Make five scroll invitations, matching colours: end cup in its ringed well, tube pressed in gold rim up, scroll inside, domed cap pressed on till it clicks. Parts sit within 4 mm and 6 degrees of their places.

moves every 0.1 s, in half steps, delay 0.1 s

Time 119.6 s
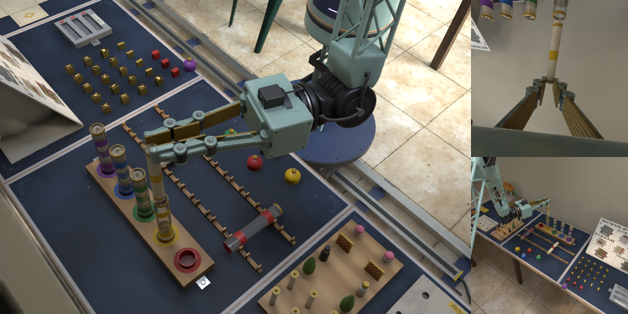C552 R477643363407500463537500407020e566533437

hold
hold
hold
R503508499
R502516501
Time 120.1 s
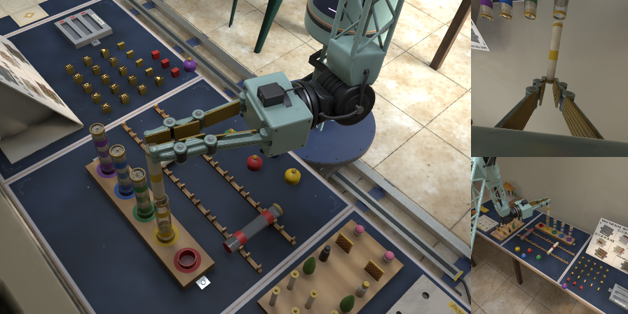C552 R477643364407500462538500407020e566533438

R502526501
R500534500
R501540498
R500542500
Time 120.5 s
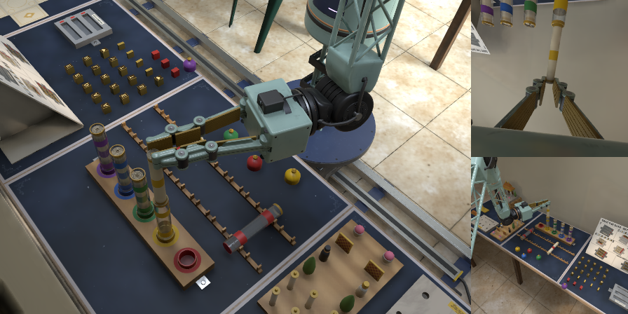C552 R478648364407500462538500407020e566537435

R500546500
R500552500
R500558500
R502564501
